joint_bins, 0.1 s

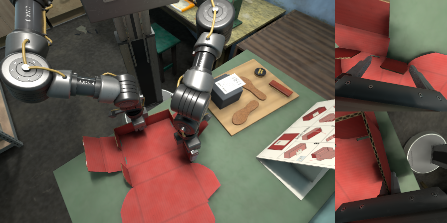R joints 74 15 -116 97 -62 -18 79, 424 -124 15, -1 0 -100, -100 -4 1, 3. L joints 74 -10 -104 36 -71 0 50, 590 22 58, -1 0 -100, 100 4 -1, 104. Torso joints 840. Base. Camera 832 -104 727, -52 14 -84, 34 94 -5

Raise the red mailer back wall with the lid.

128 128 128 128 128 128 128 0 128 128 128 128 128 128 128 241 128 128 128 128
